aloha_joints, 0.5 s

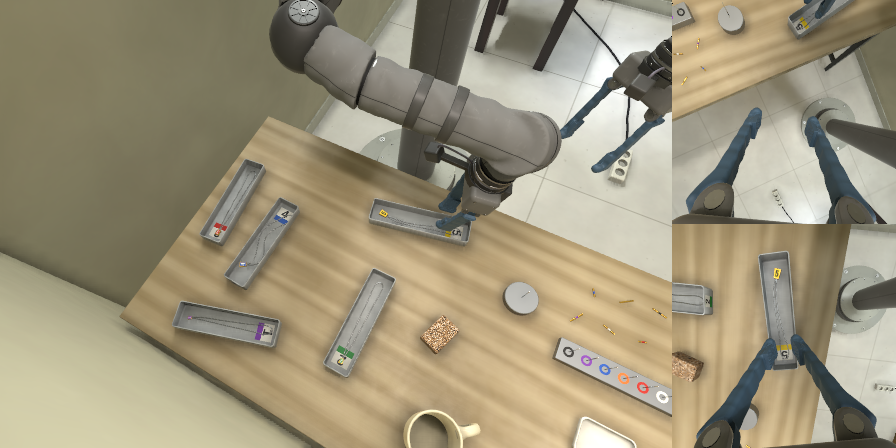R joints 82 23 -95 82 -136 114 133, 558 -144 62, -8 -21 -97, -93 37 0, 23. L joints 126 27 -147 114 126 -30 174, 501 109 136, 13 -33 -93, -94 -35 0, 70. Camera 874 -354 772, -43 0 -90, 14 99 -7
[2.200, 0.480, -2.559, 1.987, 2.195, -0.518, 3.030, 0.56, 1.428, 0.408, -1.664, 1.427, -2.372, 1.992, 2.326, 0.18]

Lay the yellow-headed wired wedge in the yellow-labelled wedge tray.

[2.200, 0.480, -2.560, 1.987, 2.195, -0.518, 3.030, 0.56, 1.527, 0.542, -1.641, 1.749, -2.347, 2.120, 2.428, 0.48]
